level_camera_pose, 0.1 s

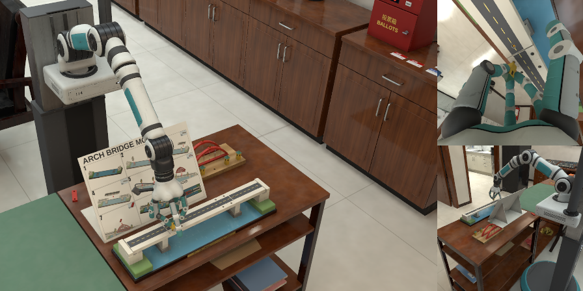R -87 1180 1220, 18 95 -26, 81 1 59, 13, tips 0 -15 146, 89 -29 145, 8 11 146, -8 11 146, -89 -29 145. Base. Camera 1310, 3 58 81, 100 -5 0
R478795555518595474581501559013t500500500i500500500m500500500r500500500l500500500 B500500500

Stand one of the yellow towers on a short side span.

R478796555518595474581501559000t500510495m497491496r502493497
